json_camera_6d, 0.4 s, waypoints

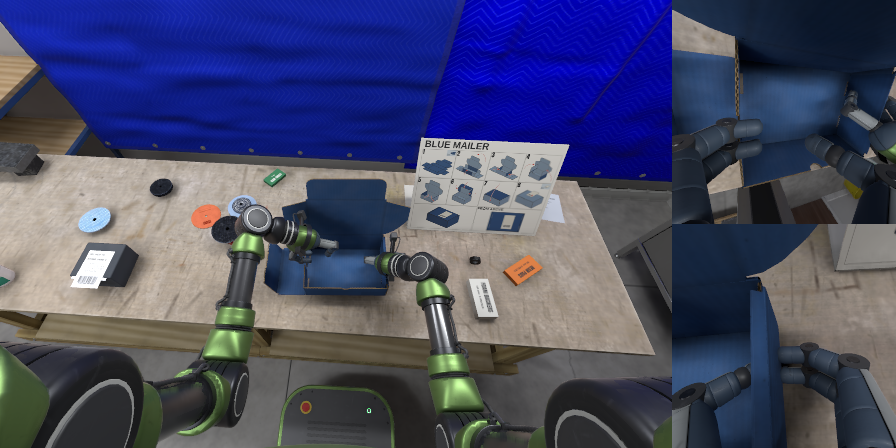R 153 105 963, 3 -2 100, 100 1 -3, 4, tips 0 -20 130, 12 2 128, -12 2 128. L -46 92 878, 36 47 81, 93 -17 -32, 41, tips 0 29 129, 12 -28 131, -12 -29 131. Base. Head 3 57. Camera 1792, 0 -54 -84
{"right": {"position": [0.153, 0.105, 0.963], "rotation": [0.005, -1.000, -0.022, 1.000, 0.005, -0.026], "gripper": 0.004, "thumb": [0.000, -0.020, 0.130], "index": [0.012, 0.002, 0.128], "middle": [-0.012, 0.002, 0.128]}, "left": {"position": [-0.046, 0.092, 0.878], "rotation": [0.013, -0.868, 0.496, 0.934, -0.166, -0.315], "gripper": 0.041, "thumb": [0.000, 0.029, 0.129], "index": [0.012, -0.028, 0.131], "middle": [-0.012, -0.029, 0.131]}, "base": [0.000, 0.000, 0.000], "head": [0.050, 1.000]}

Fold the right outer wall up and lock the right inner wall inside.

{"right": {"position": [0.154, 0.106, 0.963], "rotation": [0.006, -1.000, -0.022, 1.000, 0.006, -0.025], "gripper": 0.000, "thumb": [0.000, -0.014, 0.127], "index": [0.012, -0.005, 0.122], "middle": [-0.012, -0.006, 0.122]}, "left": {"position": [-0.046, 0.110, 0.903], "rotation": [-0.001, -0.869, 0.495, 0.934, -0.177, -0.310], "gripper": 0.041, "thumb": [0.000, 0.029, 0.129], "index": [0.012, -0.028, 0.131], "middle": [-0.012, -0.028, 0.131]}, "base": [0.001, 0.000, 0.001], "head": [0.050, 1.000]}
